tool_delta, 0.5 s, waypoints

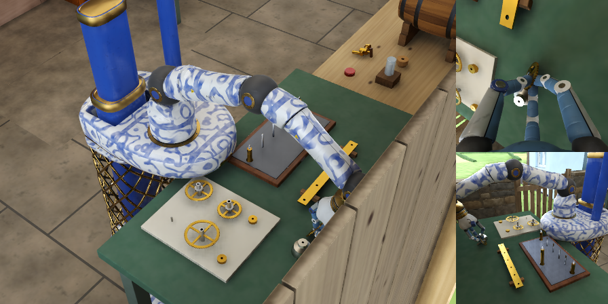R 195 1224 945, -26 92 29, 63 39 -68, 1, tips 0 -8 145, 6 6 146, -7 6 147. Base. Camera 2094, -3 70 71, 100 4 0

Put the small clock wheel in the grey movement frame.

R505494488471500498499t500512493i495491496m504491496 B500500500
